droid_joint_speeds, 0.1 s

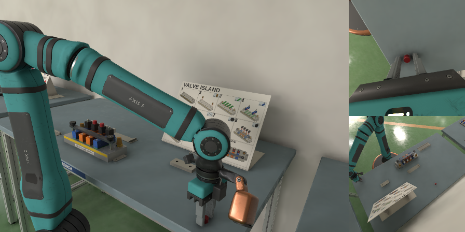R joints 79 -11 126 0 65 30, 146 -444 16, 0 0 -100, 95 -33 0, 32. Camera -385 -568 469, 88 37 -31, 40 -92 4

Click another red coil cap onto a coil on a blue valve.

[0.01, 0.00, 0.00, -0.01, 0.01, -0.01, 0.93]
